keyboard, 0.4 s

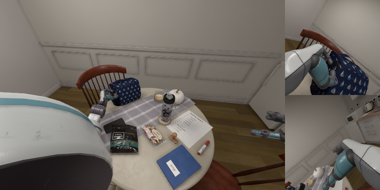R 471 358 271, -48 39 79, 84 -5 54, 119, tips 21 -14 152, 30 130 154, 6 130 155. L -237 590 766, 62 30 73, 72 14 -68, 13, tips 24 -34 134, 27 -80 135, 8 -54 84. Camera 714, 0 63 78, 100 0 0

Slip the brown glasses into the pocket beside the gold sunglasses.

L> d2 r1 s6 thumb -1 3 1 index -1 -4 1
